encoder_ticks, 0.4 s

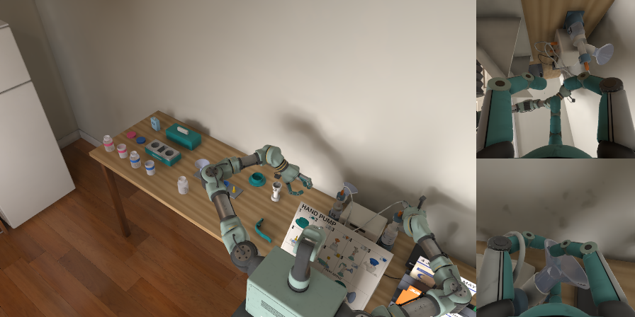R joints 88 37 -85 86 -152 59 -20, 758 -189 210, 84 15 -52, -12 -89 -45, 23, tips 0 -23 132, -3 0 131, -29 17 136. L joints 114 63 -106 96 -63 67 37, 531 237 265, 24 -72 -66, 87 46 -19, 31, tips 0 24 133, 20 -12 133, -20 -12 133. Torso joints 363. Base. Camera -574 -205 1468, 60 45 -67, 61 -79 1
3051,2472,1080,3028,324,2722,1816,23,0,-23,132,-3,0,131,-29,17,136,3341,2763,844,3144,1331,2815,2473,31,0,24,133,20,-12,133,-20,-12,133,363,0,0,2048

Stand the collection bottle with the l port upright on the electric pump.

3036,2474,1084,3034,299,2712,1834,9,0,-17,130,-8,-5,126,-17,10,129,3341,2763,844,3144,1331,2814,2473,32,0,24,133,20,-12,133,-21,-12,133,363,0,0,2048
